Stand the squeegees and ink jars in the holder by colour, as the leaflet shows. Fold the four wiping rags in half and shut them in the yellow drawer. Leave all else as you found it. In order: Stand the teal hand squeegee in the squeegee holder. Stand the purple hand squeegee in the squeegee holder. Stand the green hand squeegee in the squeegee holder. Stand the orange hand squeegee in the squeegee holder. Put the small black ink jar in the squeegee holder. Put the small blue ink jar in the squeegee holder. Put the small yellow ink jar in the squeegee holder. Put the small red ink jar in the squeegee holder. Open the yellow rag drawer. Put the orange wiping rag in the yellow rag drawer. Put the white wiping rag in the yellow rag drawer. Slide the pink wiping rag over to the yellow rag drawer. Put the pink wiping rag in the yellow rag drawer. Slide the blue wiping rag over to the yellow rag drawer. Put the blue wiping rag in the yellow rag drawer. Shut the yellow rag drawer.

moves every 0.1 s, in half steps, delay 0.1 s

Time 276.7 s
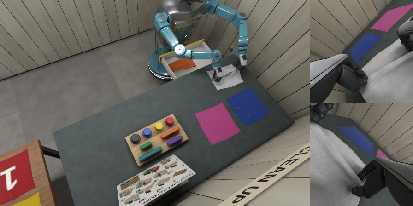C565 R650801446501600498539498408019t515520625i521553626m504556626e568762482 L693785464501600499458502591000t514462622i521456623m504452624e696743558

R498508500t500507499m500497498
Rt501519496i499490496m500493497
Rt503530491i498485492m500489495
R500508498t504534487i498482490m500489495
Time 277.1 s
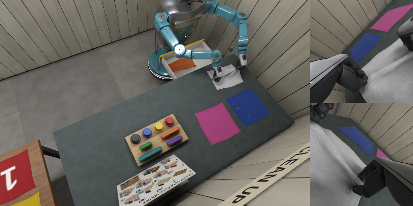C565 R650801446501600499539498408004t515529624i521545623m504551624e568762482 L693785464501600499458502591000t514462622i521456623m504452624e696743558

Rt503529489i498484492m501491496
hold
R500508498t503529488i498482490m501492496
Rt503531487i498482490m500490496
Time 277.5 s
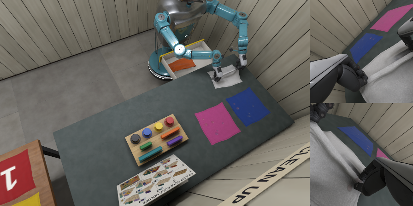C565 R650801446501600499539498408000t515531624i520544624m506548623e568762482 L693785464501600499458502591000t514462622i521456623m504452624e696743558

hold
Rt504532487
Rm502491496
hold
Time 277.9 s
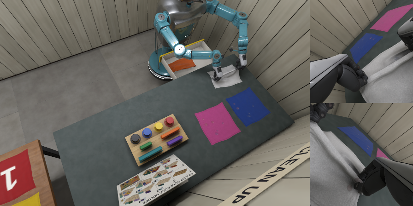C565 R650801446501600499539498408000t515532624i521545624m503545624e568762482 L693785464501600499458502591000t514462622i521456623m504452624e696743558

Rt503533486
Rm500490494
hold
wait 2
R500506500
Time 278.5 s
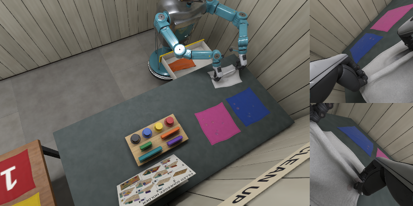C565 R650801446501600498539498408000t516532624i521545624m505546625e568762482 L693785464501600499458502591000t514462622i521456623m504452624e696743558

R500504500 L500498500
R500498500 L500496500
R500492500 L500494500
R500484498 L500492500
R500480500 L500490502
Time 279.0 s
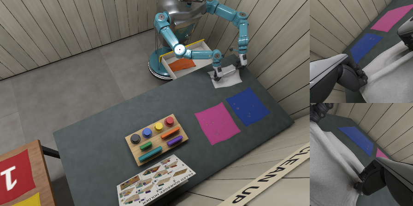C565 R650800446501600499539498408000t516532624i521545624m505546625e568762482 L693785464501600499458502591000t514462622i521456623m504452624e696743558

R500478500 L498490502
R500476500 L498490502
R498472498 L498486502
R496470499 L498484502
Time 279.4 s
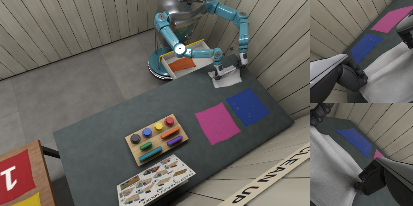C565 R650795446501600499539498408000t516532624i521545624m505546625e568759481 L693782464501600499458502591000t514462622i521456623m504452624e696742559

R496466499 L496482503
R496464499 L496482503
R493464497 L494480503
R493462497500498500500 L494478503
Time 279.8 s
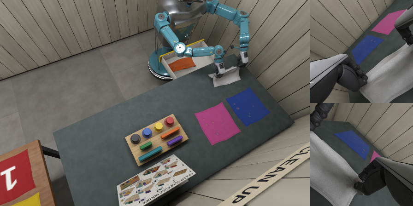C565 R649788446501600499539498408000t516532624i521545624m505546625e568756481 L692778465501600499458502591000t514462622i521456623m504452624e696740559

R493462497500496500500 L492474501500498500500
R491462495500494500500 L490470504500496500500
R491460495500492500500 L487466504500494500500
R491462497500490500500 L485464505500494500500
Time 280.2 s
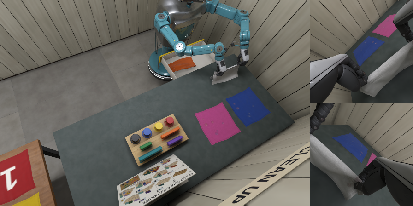C565 R647780445501600498542498409000t516532624i521545624m505546625e567752479 L690772465501600498456502590000t514462622i521456623m504452624e696738559

R491464497500490500500 L487468504500494500500
R491470497500492500500e493480493 L488474504
R496480499e493482495 L492480501500496500500
R498488498500498500500 L494488501
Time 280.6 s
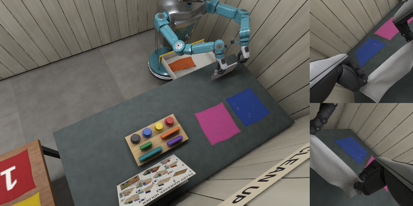C565 R646772444501600498548498412000t516532624i521546624m505546625e565749478 L688766466501600498453502588000t514462622i521456623m504452624e695734558

L498494500
R500498500 L500498500
hold
hold
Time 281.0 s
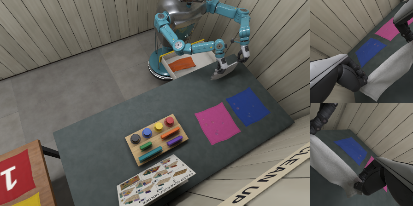C565 R646771444501600499548498412000t516532624i521546624m505546625e565747478 L687765466501600498452502587000t514462622i521456623m504452624e694733557

hold
hold
hold
hold
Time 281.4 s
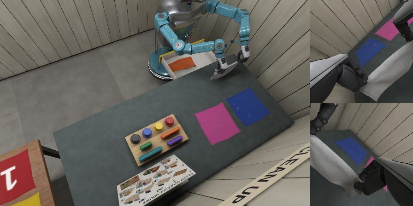C565 R646771444501600499548498412000t516532624i521546624m505546625e565747478 L687765466501600498452502588000t514462622i521456623m504452624e694733557

hold
hold
hold
hold
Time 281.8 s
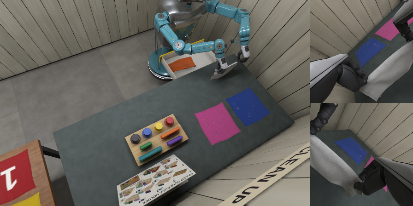C565 R646771444501600499548498412000t516532624i521546624m505546625e565747478 L687765466501600498452502588000t514462622i521456623m504452624e694733557

hold
hold
hold
hold
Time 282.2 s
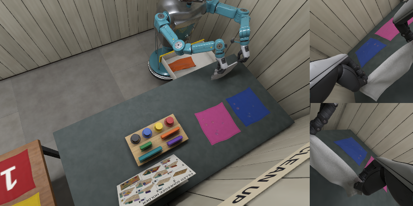C565 R646771444501600499548498412000t516532624i521546624m505546625e565747478 L687765466501600498452502588000t514462622i521456623m504452624e694733557

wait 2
B499500500
B492498500
L500500500 B480496500
B467494501
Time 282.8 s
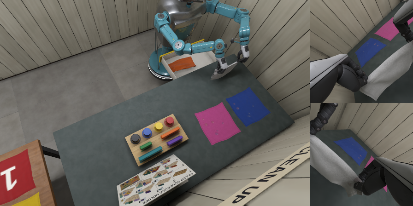C565 R645772445501600499548499412000t516532624i521546624m505546625e564747479 L687765467501600499452502588000t514462622i521456623m504452624e693733558

B456492501
B448490501
R498500500 B443488501
B440488501
